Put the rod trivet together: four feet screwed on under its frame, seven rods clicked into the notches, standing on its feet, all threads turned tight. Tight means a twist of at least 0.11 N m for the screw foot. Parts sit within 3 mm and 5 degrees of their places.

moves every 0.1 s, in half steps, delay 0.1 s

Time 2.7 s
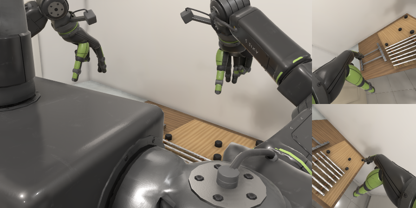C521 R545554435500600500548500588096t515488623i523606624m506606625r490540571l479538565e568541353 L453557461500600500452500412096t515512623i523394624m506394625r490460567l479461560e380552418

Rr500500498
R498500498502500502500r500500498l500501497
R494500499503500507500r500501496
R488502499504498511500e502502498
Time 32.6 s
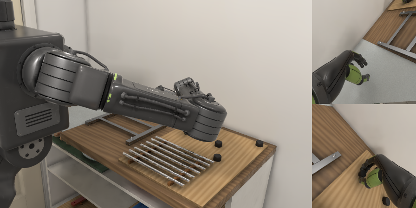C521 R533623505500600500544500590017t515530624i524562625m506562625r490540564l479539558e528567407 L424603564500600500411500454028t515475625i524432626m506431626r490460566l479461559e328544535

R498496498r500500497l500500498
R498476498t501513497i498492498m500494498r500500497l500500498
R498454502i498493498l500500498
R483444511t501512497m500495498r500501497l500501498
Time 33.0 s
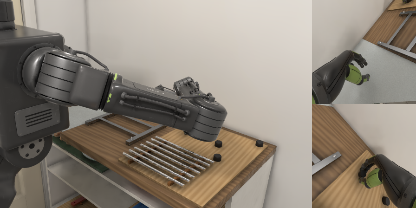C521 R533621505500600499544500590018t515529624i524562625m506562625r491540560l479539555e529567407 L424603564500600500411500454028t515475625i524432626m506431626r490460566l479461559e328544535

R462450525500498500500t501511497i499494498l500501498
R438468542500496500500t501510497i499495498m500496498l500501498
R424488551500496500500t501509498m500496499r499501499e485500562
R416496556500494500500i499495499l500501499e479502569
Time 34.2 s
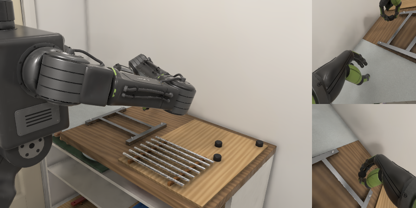C521 R490612536500600500536500593018t515529624i524562625m507562625r490543556l478542551e514566443 L424603564500600500411500454028t515475625i523432626m506431626r490460566l479461559e328544535

R417496554502496500500e435496566
R419498554502496498500e432492561
R426500550502496498500e435478558
R448514534502496500500e451486539
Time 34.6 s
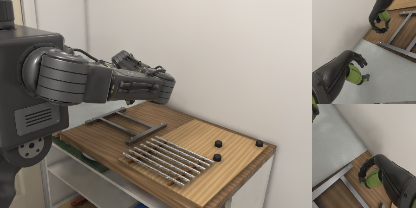C521 R474612547500600500534500594018t515529624i524562625m507562625r490543556l478542551e500565457 L424603565500600500411500454028t515475625i524432626m506431626r490460566l479461559e328544535

R474526517
R493522503
R500506498
hold
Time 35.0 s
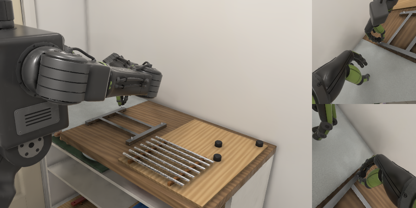C521 R465616554501600500532500595018t515529624i524562625m507562625r490543556l478542551e493564462 L424603565501600500411500454028t515475625i524432626m506431626r490460566l479461559e328543535

hold
R497508495
R497516495
R498518498
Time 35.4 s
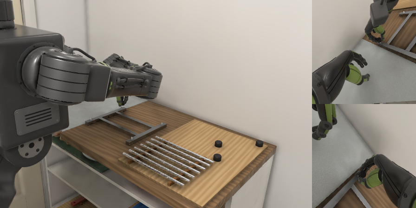C521 R465617554501600500532500595018t515529624i524562625m507562625r490543556l478542551e493565462 L424603564501600500411500454028t515475625i524432626m506431626r490460566l479461559e328543535

R500512498
R499506496
hold
hold
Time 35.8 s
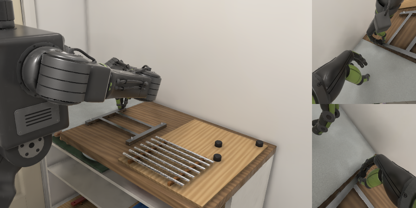C521 R464620554501600500532499595018t515529624i524562625m507562625r490543556l478542551e492566462 L424603565500600500411500454028t515475625i524432626m506431626r490460566l479461559e328543535

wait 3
Rt501506499i499496499m500497499
Rt500499500i500499500m500499500
Rt500498500i500502500m500502500
R501492496t500496500i500504500m500504500
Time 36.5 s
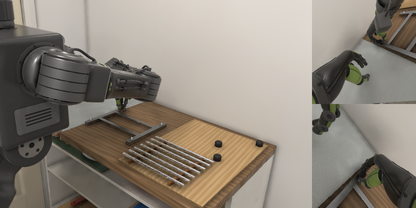C521 R464620554501600500532499595020t514527625i524562625m507563625r490543556l478542551e492566461 L424603564500600500411500454028t515475625i524432626m506431626r490460566l479461559e328543535

R503472497t500493500i500510500m500509500r500499502l500499501
R508452493t500495500i500509500m500508500r501497503l500499504
R534454473500504500500t501497500i500505500m500505500r500498506l500499503
R563472452498508500500l501499505e559486464
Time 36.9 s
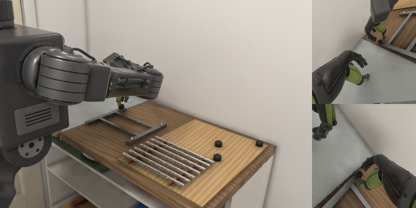C521 R465615554500600501532499595034t514522625i524571625m507571625r490541558l478541553e494564461 L424603564501600500411500454028t515475625i524432626m506431626r490460566l479461559e328543535

R580486439500510500500i499500500r500500503l500500503e568494451
R583494436500510500500r500500502l500500503e565498444
R583500436500510500500r500500502e560500441
R581500438498508502500r500500502
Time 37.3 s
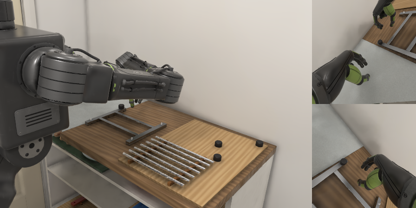C521 R483611541501600501539499592036t515521625i523572625m507573625r490540563l478540558e508563451 L424603564500600500411500454028t515475625i523432626m506431626r490460566l479461559e328544535

R581500436498508502500r500500502l501500501
R581498436500510500500r500500502
R583498436500510500500
R583500438500510500500l500499501e537494434
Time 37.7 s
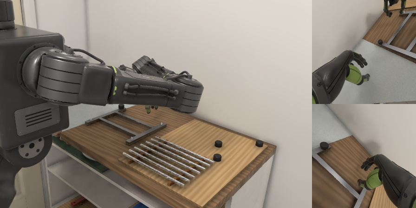C521 R500612527501600500545499589037t515521625i523572625m507573625r490540566l479540559e520563436 L424603564501600500411500454028t515475625i524432626m506431626r490460566l479461559e328544535

R583500438500510500500e532490435
R583498438500510500500e529490433
R581498436498508500500e525490432
R581500436498508500500e520492433
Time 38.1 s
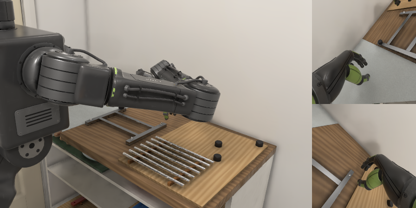C521 R518612514501600500552500586037t515521625i523572625m507573625r490540566l478539560e527562420 L424603564501600500411500454028t515475625i523432626m506431626r490460566l479461559e328544535

R583500438500510500500e516492434
R583500438500510500500e512492433
R583498438500510500500e509490439
R581498436500510500500e507490440
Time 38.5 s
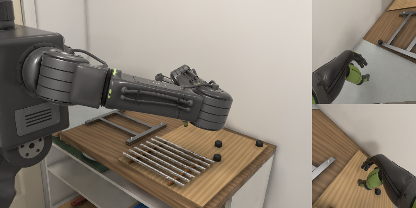C521 R536612501501600500557500582037t515521625i523572625m507573625r490540566l478539560e531560405 L424603564501600500411500454028t515475625i524432626m506431626r490460566l479461559e328543535

R583498436500510500500e504490442
R580498439500510500500e502490451
R568498449500508500500
R552498460500506500500
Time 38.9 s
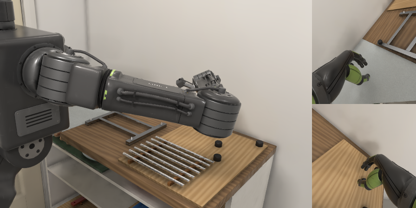C521 R554612488500600500563500578037t515521625i523572625m507573625r490540566l478539560e532557393 L424603564500600500411500454028t515475625i523432626m506431626r490460566l479461559e328544535

R527498477
R508498491
hold
hold
R497514495
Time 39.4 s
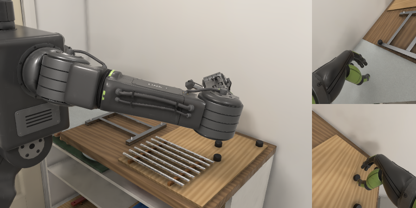C521 R559612484500600500564500576037t515521625i523572625m507573625r490540566l478539560e531557389 L424603564500600500411500454028t515475625i523432626m506431626r490460566l479461559e328544535

R496530491
R496538489
R498534491
R497530493
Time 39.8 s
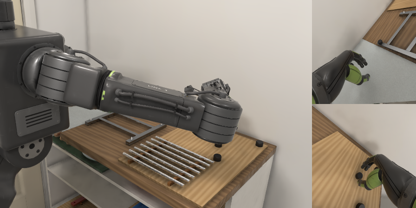C521 R559618483500600499564500576037t515521625i523572625m507573625r490540566l478539560e531559388 L424603564500600500411500454028t515475625i524432626m506431626r490460566l479461559e328544535

R497522497
R498512498
hold
hold
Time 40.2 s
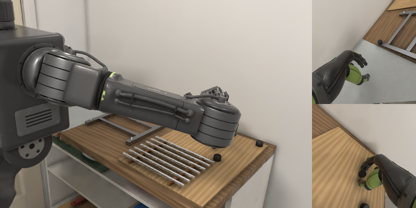C521 R558623482500600500565500576037t515521625i523572625m507573625r490540566l478539560e531561388 L424603564500600500411500454028t515475625i524432626m506431626r490460566l479461559e328544535

Rt500506500i500494500m500494500
Rt500507499i500497500m499497500
Rt502524494i499489498m499490497r500500498l501500498
Rt504537486i498483495m499484494r500500497
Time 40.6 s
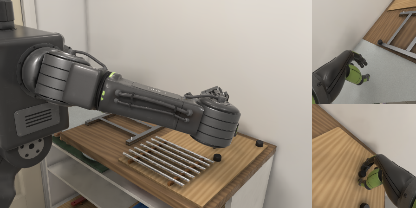C521 R558623482500600500565500576031t515523625i523569625m506569625r490540566l478539560e531561388 L424603564500600500411500454028t515475625i524432626m506431626r490460566l479461559e328544535

Rt504535484i498481494m499483493r500500497l501500497
Rt503530486i498481494m500483493r500500497
Rt503530486i498480493m500482493r500500497l501500497
Rr500500497
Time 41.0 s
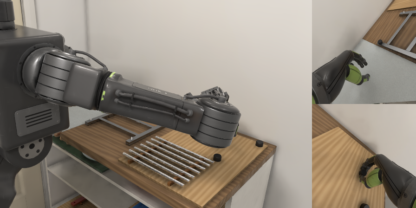C521 R559623482501600500565500576017t516534622i524566625m506566624r490540562l479539556e531561388 L424603564500600500411500454028t515475625i524432626m506431626r490460566l479461559e328544535

R497496497t503530486i497482494m499483493r500500497l500500498
R497474497t503528488i497484495m499485494r500501497l500500498
R494450501t502525489i497486495m500487494l500501498
R474442509500496500500t502523491i498487496m501488495r500501498l500501498
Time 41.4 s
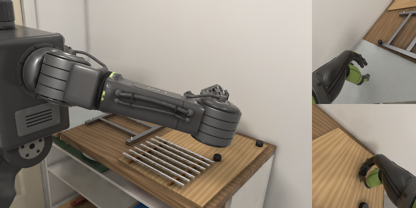C521 R558620482500600500565500576016t516533623i524565625m505565624r490540559l479539553e531560388 L424603564500600500411500454028t515475625i524432626m506431626r490460566l479461559e328544535

R445452517500494500500t502521492i498488496m501489496e504482509
R419470524500492500500t501520493i498489497m500490496r500501499l500501499e503490515 L498498500
R403488531500488500500t501519493e501504523
R397498533500486500500t501518493i498490497m499491496r499501499l500501499e501508535
